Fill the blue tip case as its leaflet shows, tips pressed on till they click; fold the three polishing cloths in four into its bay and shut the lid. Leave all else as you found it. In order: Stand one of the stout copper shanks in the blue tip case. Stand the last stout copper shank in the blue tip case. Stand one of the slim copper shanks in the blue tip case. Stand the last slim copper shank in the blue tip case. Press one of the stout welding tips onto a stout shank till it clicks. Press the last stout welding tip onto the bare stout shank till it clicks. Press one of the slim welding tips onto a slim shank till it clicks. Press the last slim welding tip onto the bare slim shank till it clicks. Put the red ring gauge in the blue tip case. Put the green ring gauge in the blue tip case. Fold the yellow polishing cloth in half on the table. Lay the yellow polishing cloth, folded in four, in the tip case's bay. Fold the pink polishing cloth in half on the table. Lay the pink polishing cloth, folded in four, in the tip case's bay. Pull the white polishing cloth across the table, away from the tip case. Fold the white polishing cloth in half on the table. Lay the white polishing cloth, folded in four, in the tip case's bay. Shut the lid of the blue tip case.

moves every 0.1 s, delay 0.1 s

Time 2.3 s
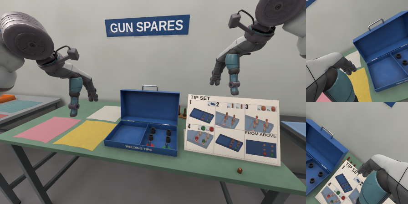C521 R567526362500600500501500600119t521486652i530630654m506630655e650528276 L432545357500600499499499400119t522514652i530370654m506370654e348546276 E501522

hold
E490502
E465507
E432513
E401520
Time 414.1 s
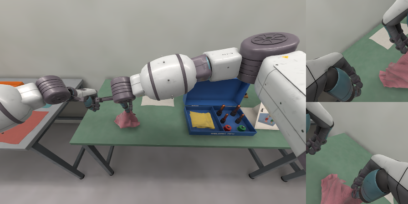C543 R463620362500600500488500599000t522550654i531566655m506561654e579535334 L416621363500600500488500401000t520448652i531435655m505435655e334557252 E500544

R500480490 L500479490t501499500
R500479491 L500479490m501501500
R500481491 L500482491
R500485492 L500485492
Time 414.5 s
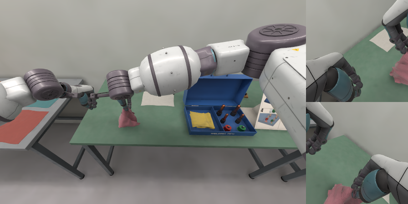C543 R463611358500600500487500599000t522550654i531566655m506561654e580530333 L416612358500600500488500401000t520448652i531435655m505436655e333554249 E500544

R499489495 L500489495
R499493497 L500493497m500501499
hold
hold
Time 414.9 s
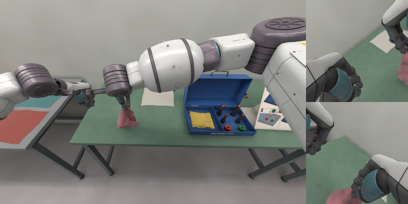C543 R463606356500600500488500599000t522550654i531566655m506561654e580527333 L416607356500600499488499401000t520448652i531435655m505436655e332552247 E500544

L500500500
hold
hold
R500500499
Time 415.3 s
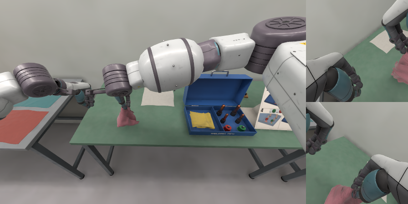C543 R463606355501600500488500599000t522550654i531566655m506561654e580527333 L416607356500600499488499401000t519448652i531435655m505436654e332552247 E500544

hold
hold
hold
hold
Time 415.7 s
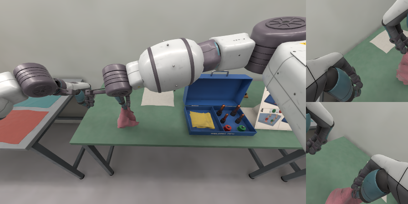C543 R463606355501600500487500599000t522550654i531566655m506561654e580527333 L416607356500600499488499401000t519448652i531435655m505436654e332552247 E500544

hold
hold
hold
hold
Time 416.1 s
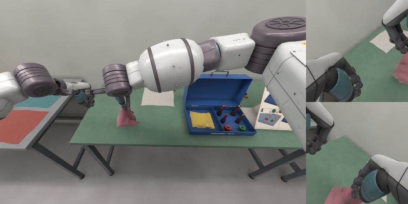C543 R463606355501600500487500599000t522550654i531566655m506561654e580527333 L416607356500600499488499401000t519448652i531435655m505436654e332552247 E500544

hold
hold
hold
hold
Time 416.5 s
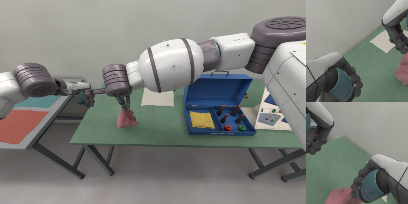C543 R463606355501600500488500599000t522550654i531566655m506561654e580527333 L416607356500600499488499401000t519448652i531435655m505436654e332552247 E500544

hold
hold
hold
hold
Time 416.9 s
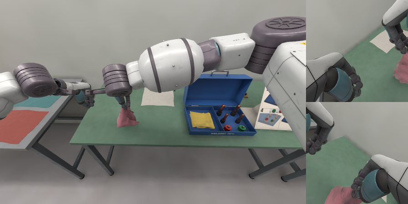C543 R463606355501600500488500599000t522550654i531566655m506561654e580527333 L416607356500600499488499401000t519448652i531435655m505436654e332552247 E500544

hold
hold
hold
hold
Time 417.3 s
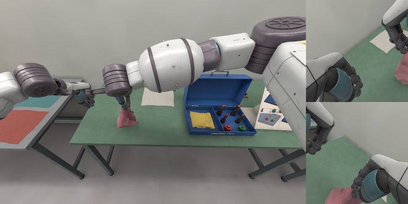C543 R463606355501600500488500599000t522550654i531566655m506561654e580527333 L416607356500600499488499401000t519448652i531435655m505436654e332552247 E500544

hold
hold
hold
hold
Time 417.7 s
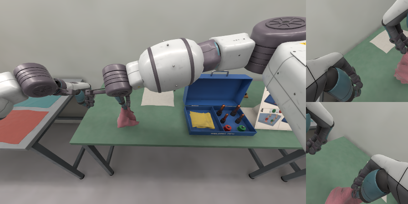C543 R463606355501600500488500599000t522550654i531566655m506561654e580527333 L416607356500600499488499401000t519448652i531435655m505436654e332552247 E500544

hold
hold
hold
hold
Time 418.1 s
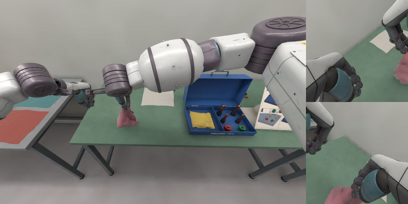C543 R463606355501600500488500599000t522550654i531566655m506561654e580527333 L416607356500600499488499401000t519448652i531435655m505436654e332552247 E500544

hold
hold
hold
hold
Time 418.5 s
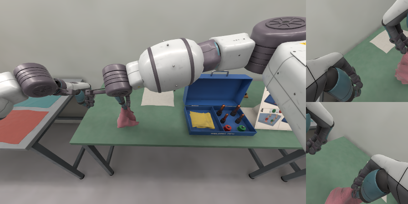C543 R463606355501600500488500599000t522550654i531566655m506561654e580527333 L416607356500600499488499401000t519448652i531435655m505436654e332552247 E500544

hold
hold
hold
hold
hold
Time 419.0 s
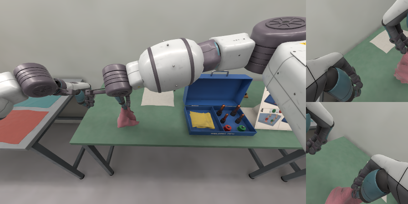C543 R463606355501600500488500599000t522550654i531566655m506561654e580527333 L416607356500600499488499401000t519448652i531435655m505436654e332552247 E500544

hold
hold
R500498501 L499501501500500498500t501502500i500498500m500498500
R500496502 L498502502500500496500t501514502i500487502m500487502
R500492504500501500500 L495503504500500492500t502525502i500476502m500480502
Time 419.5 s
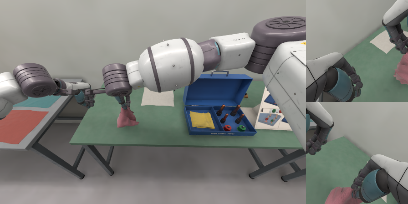C543 R463606356501600500488500599000t522550654i531566655m506561654e580527333 L416607356502600499488499401000t520449652i531434655m505435654e332552247 E500544

R500490505 L492505506499499489500t501528501i499473501m501478500
R500487507 L489507508498499486500i499483499
R500485508 L489508509498499484500m500489499
R501483509e502489498 L490508510499498483500t500502500
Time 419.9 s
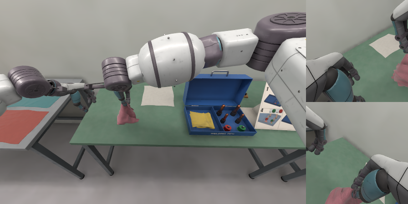C543 R463600358501600500488500599000t522550654i531566655m506561654e581524333 L413610359521598497489499401049t521478653i530406655m506410655e331551242 E500544

R501484508e501489498 L491509509499498482500
R500485507e502490498 L496510508499498482500
R500484508 L500509508499498483500i500501499
R500484509 L505511507499497483500
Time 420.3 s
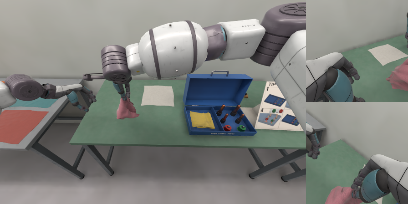C543 R464594361501600500488500599000t522550654i531566655m506561654e581520332 L412613362543590496491500400051t521478653i530406655m505406655e330551239 E500544

R501485508500500501500 L509512507499497483500
R500484508 L513512507500497483500
R501484508 L514512506500497483500
R500485507 L512511505499496485500
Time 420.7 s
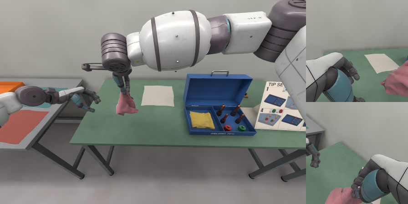C543 R464588365500600500488500599000t522550654i531566655m506561654e582517331 L418617365564577498495501400051t521478653i530407654m505406655e331554240 E500544

R500487506 L510510505499497487500e502508505
R500491504 L508507504500498491500
R501496503 L505504502500498494500
R500498502 L503502500500499497500
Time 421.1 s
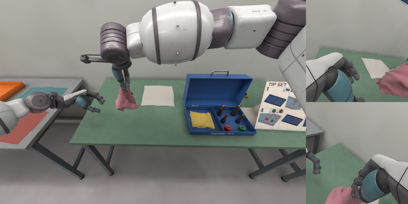C543 R464583367500600500488500599000t522550654i531566655m506561654e583515330 L422620367575566500499500400051t521478653i530407654m505406655e332558242 E500544

R500499500
L500500500
hold
hold
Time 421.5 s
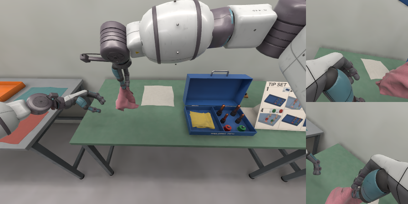C543 R464582367500600500488500599000t522550654i531566655m506561654e583515330 L422620367577564500500500400051t521478653i530407654m505406655e332558242 E500544

R500476500
R500461500
R500496500
R500542499e499518505
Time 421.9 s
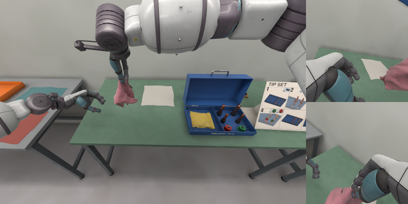C543 R464573367499600501488499599000t522550654i531566655m506561654e583510329 L422620368577564500500500400051t521478653i530407654m505406655e332558242 E500544

R500516501e498506502
R500465503e500481495
R500486500e500493498
R501536496e498519505
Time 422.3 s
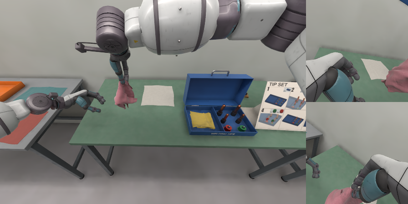C544 R464573367500600500488500599000t522550654i531566655m506561654e583510329 L422620367577564500500500400051t521478653i530407654m505406655e332558241 E500544

R501515499e499507502
R500467503
R499486501
R500540497
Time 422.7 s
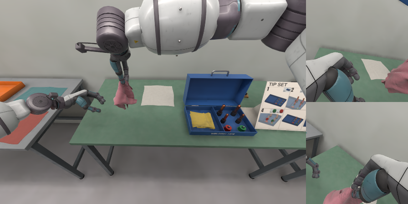C544 R464573367499600500488499599000t522550654i531566655m506561654e583510328 L422620367577564500500500400051t521478653i530407654m505406655e332558241 E500544

R500538499
R500503502
R500488501
hold
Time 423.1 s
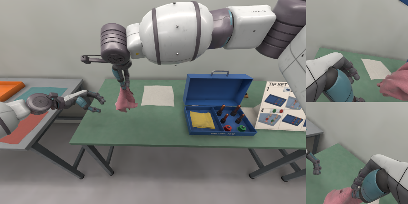C543 R464583367500600500488500599000t522550654i531566655m506561654e583514330 L422620367577564500500500400051t521478653i530407654m505406655e332558242 E500544

hold
hold
hold
hold
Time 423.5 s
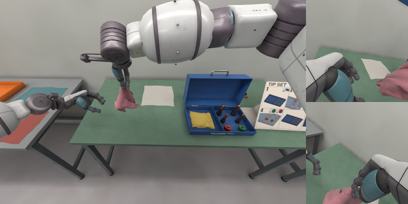C543 R464583367500600500488500599000t522550654i531566655m506561654e582514330 L422620367577564500500500400051t521478653i530407654m505406655e332558242 E500544

hold
hold
hold
hold
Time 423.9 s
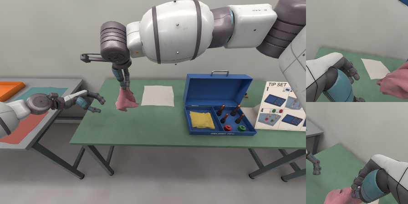C543 R464583367500600500488500599000t522550654i531566655m506561654e582514330 L422620367577564500500500400051t521478653i530407654m505406655e332558242 E500544

hold
hold
hold
hold
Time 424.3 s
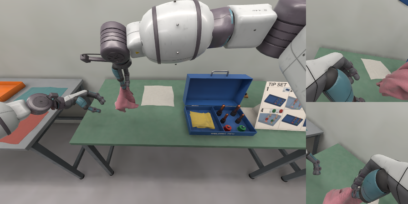C543 R464583367500600500488500599000t522550654i531566655m506561654e582514330 L422620367577564500500500400051t521478653i530407654m505406655e332558242 E500544

hold
hold
hold
R500500500500498500500
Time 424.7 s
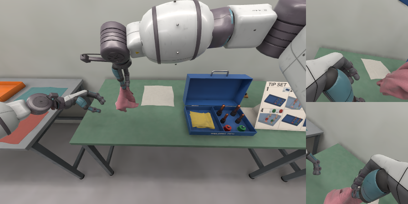C543 R464583367500600500488500599000t522550654i531566655m506561654e582514330 L422620367577564500500500400051t521478653i530407654m505406655e332558242 E500544

R500500500500496500500
R500500500500493500500
R500500500500490500500
R500500500500486500500
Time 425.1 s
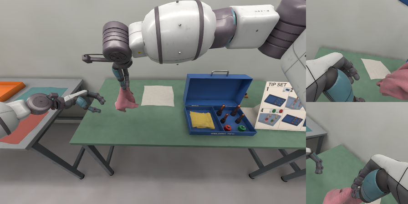C543 R464583367500600500481500598000t522550654i531566655m506561654e584515330 L422620367577564500500500400051t521478653i530407654m505406655e332558242 E500544

R501500500500484500500
R501500500500484501500
R500500500500484501500
R500500500500484500500
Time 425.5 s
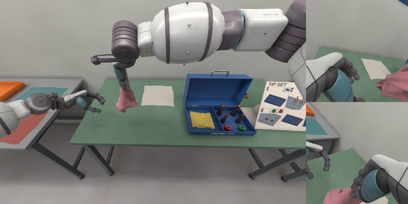C543 R464583367500600500459500591000t522550654i531566655m506561654e589517329 L422620367577564500500500400051t521478653i530407654m505406655e332558242 E500544

R500500501500484500500
R500500500499484501500
R500500500499484501500e510504497
R501500501500484501500
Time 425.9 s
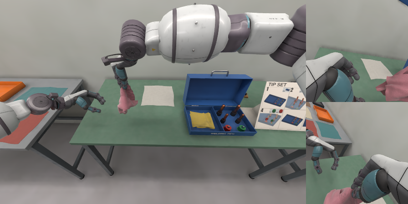C543 R464583367500600500436500577000t522550654i531566655m505561654e595519328 L422620367577564500500500400051t521478653i530407654m505406655e332558242 E500544

R500500501500484500500
R500500500499483500500
R500499500499484500500
R500500500500486501500
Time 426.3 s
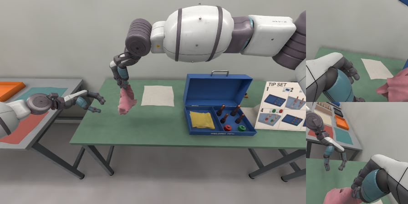C543 R464582367501600500420500559000t522550654i531566655m505561654e597522327 L422620367577564500500500400051t521478653i530407654m505406655e332558242 E500544

R500501500500488501500
R500501500500491500500
R500500501499494500500
hold
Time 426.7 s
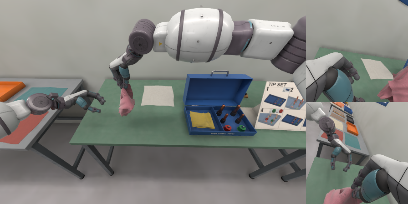C543 R463583367500600500412500548000t521550654i531566655m505561654e598524327 L422620367577564500500500400051t521478653i530407654m505406655e332558242 E500544

R500500500
hold
hold
hold
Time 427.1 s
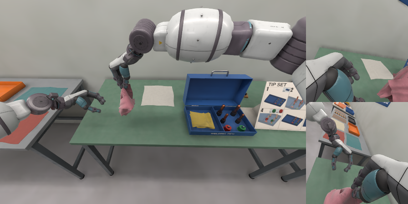C543 R464583367500600500412500547000t521550654i531566655m505561654e598525327 L422620367577564500500500400051t521478653i530407654m505406655e332558242 E500544

hold
hold
hold
hold
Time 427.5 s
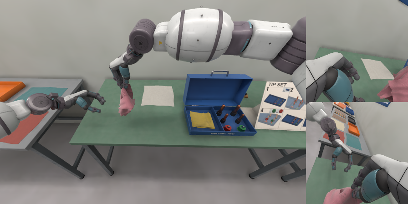C543 R464583367500600500412500547000t521550654i531566655m505561654e598525327 L422620367577564500500500400051t521478653i530407654m505406655e332558242 E500544

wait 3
L501501500t500497500i500502500m500503500
L504501500t500495500i500504500m500505500
L508502500t500495500m500505500
L511503499t500496500i500504501m500504500
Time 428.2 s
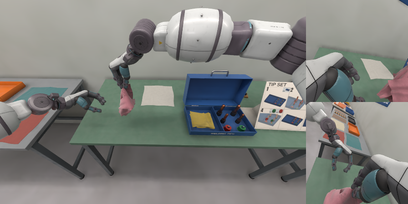C543 R464583367500600500412500547000t521550654i531566655m505561654e598525327 L423621368577564500500500400044t521475653i530410654m505410655e332559242 E500544

L513505499t500495499i500502500m500502499
L515505500t500499500i499500500m500501500
L516505501i500501500
L516505500t500501500
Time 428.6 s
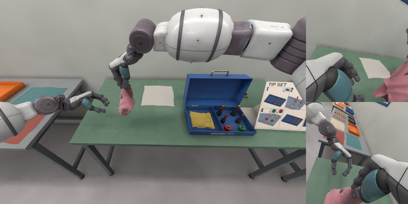C543 R464583367500600500412500547000t521550654i531566655m505561654e598525327 L429623367577564500500500400038t521471653i530412654m505413654e333560245 E500544

L516505499i500501500
L516505499
L516505499
L515505500
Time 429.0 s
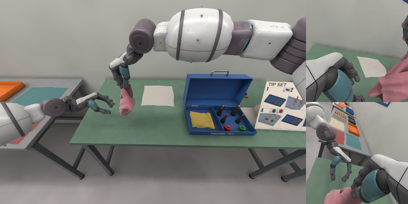C543 R464583367500600500412500547000t521550654i531566655m505561654e598525327 L436625367577564500500500400038t521471653i530413655m505413655e334562248 E500544

L515504500
L516504500
L517504499e504503510
L516504499e503502509
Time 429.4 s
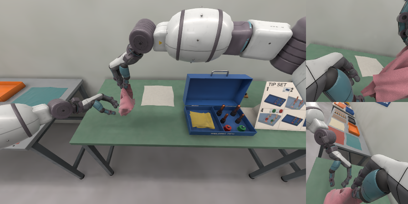C543 R464583367500600500412500547000t521550654i531566655m505561654e598525327 L443627367577564500500500400038t521471653i530413655m505413655e335564251 E500544

L514503500
L512503500
L509502500
L505501500
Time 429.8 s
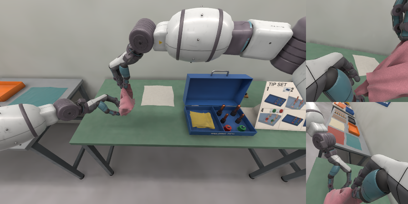C543 R464582367500600500412500547000t521550654i531566655m505561654e598525327 L449628367576564500500500400038t521471653i530413655m505413655e337566255 E500544

L502500500
hold
hold
Lt500497500i500504500m500504500
Lt500496500i500505500m500505500
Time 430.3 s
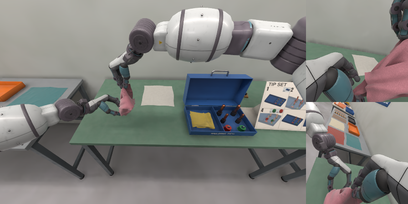C543 R464582367500600500412500547000t521550654i531566655m505561654e598525327 L449628367576564500500500400038t521471653i530413655m505413655e337566255 E500544

Lt500496500i500505500m500505500
Lt500496500i500505500m500506500
Lt500497500i500505500m500505500
Lt500497500i500505500m500506500
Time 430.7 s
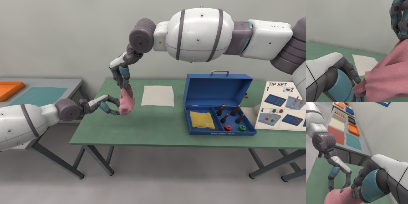C543 R464582367500600500412500547000t521550654i531566655m505561654e598525327 L449628367576564500500500400027t521467653i530419655m506420655e337566255 E500544

Lt500497500i500505500m500506500
Lt500496500i500505500m500506500
Lt500496500i500505500m500506500
Lt500496500i500506500m500506500
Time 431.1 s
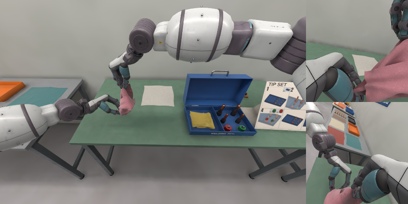C543 R464582367500600500412500547000t521550654i531566655m505561654e598525327 L449628367576564500500500400014t522462653i530426655m506428655e337566255 E500544

Lt500496500i500506500m500506500
Lt500496500i500506499m500506499
Lt500496500i500506499m500506499
Lt500496500i500505500m500506500
